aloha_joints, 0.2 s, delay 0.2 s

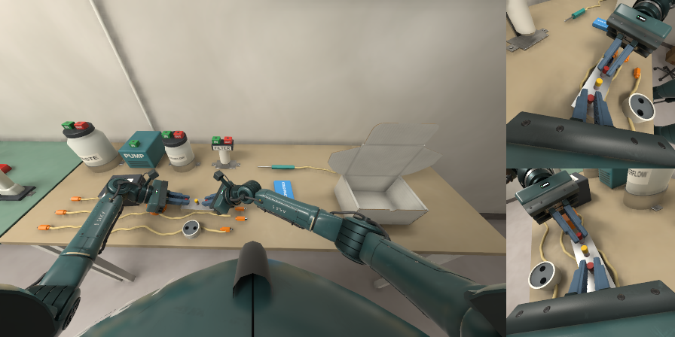R joints 43 5 -70 70 -114 33 -30, 478 175 48, 22 79 -57, 96 -27 1, 13. L joints 16 31 -4 74 -94 82 -84, 484 257 48, 21 -80 -57, -97 -25 -1, 12. Torso joints 457. Base. Head 0 45. Camera 111 0 588, 71 0 -70, 0 -100 0
[0.278, 0.538, -0.066, 1.295, -1.646, 1.435, -1.474, 0.11, 0.750, 0.087, -1.229, 1.220, -1.995, 0.573, -0.522, 0.11, 0.457, 0.000, 0.000, 0.000, -0.001, 0.782]

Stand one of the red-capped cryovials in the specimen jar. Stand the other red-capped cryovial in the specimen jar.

[0.276, 0.550, -0.062, 1.329, -1.640, 1.443, -1.443, 0.00, 0.762, 0.097, -1.224, 1.259, -2.022, 0.595, -0.476, 0.00, 0.457, 0.000, 0.000, 0.000, -0.003, 0.781]
